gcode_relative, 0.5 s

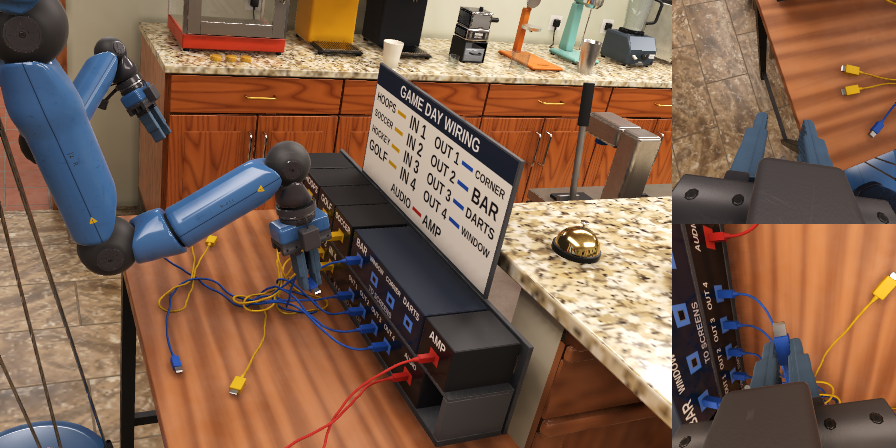R 530 -261 984, 25 -12 -96, -96 -15 -23, 14. L 383 439 992, 52 -29 -81, -46 -89 2, 34. Base. Camera 79 -1300 1662, 38 81 -44, 92 -36 14

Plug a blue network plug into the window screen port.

T1 G91 G1 X25.0 Y11.7 Z0.5 A-1.7 B3.0 C20.7 S0.0
